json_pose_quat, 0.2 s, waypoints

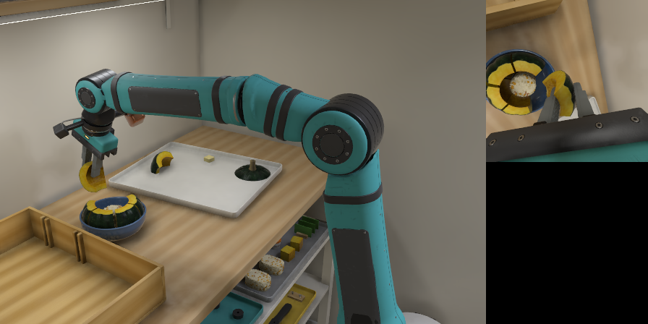R 782 191 148, 34 3 -94, 93 11 35, 25. Base. Camera -240 724 668, 63 -66 -42, -72 -69 1
{"arm": {"position": [0.782, 0.191, 0.148], "rotation": [0.121, 0.656, 0.734, 0.128], "gripper": 0.025}, "base": [0.000, 0.000, 0.000]}

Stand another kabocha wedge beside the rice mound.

{"arm": {"position": [0.782, 0.191, 0.145], "gripper": 0.015}}
